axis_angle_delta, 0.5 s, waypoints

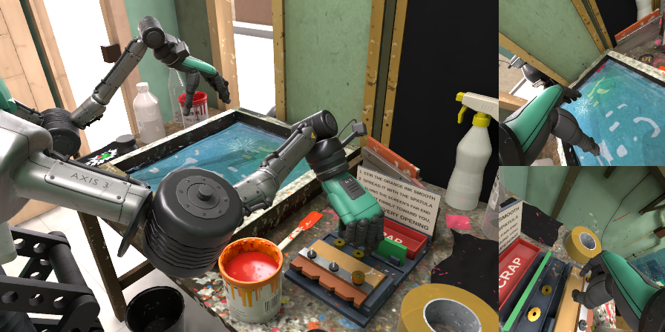R 571 -361 101, 0 1 -100, 1 -100 -1, 18, tips 15 24 124, 15 70 125, 7 44 71, -10 40 65, -22 39 58. L 556 125 234, 0 0 -100, -100 0 0, 96, tips 15 12 123, 21 -106 124, 4 -106 125, -13 -107 122, -28 -104 102. Base. Camera 118 -705 597, 48 72 -51, 81 -58 -7

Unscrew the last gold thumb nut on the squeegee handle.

right position: -4.1 -4.1 0.3; rotation: 0.02 0.03 -1.00 17.3; gripper: 1.8; thumb: 0.0 0.0 0.0; index: 0.0 0.0 0.0; middle: 0.0 0.0 0.3; ring: 0.0 0.0 0.1; little: 0.0 0.0 0.1
left position: 0.0 0.0 0.0
base: 0.0 0.0 0.0
